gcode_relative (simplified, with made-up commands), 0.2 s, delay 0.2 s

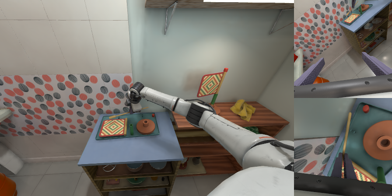R 694 -266 746, 46 -1 -89, -87 15 -46, 7. L 357 485 901, 62 -54 -57, -78 -54 -33, 128. Head -32 33. Camera 145 -48 1231, 71 -45 -54, -54 -84 0

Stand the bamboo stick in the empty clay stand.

T1 G91 G1 X-17.6 Y-1.6 Z18.7 A-4.1 B-5.1 C12.1 S0.0
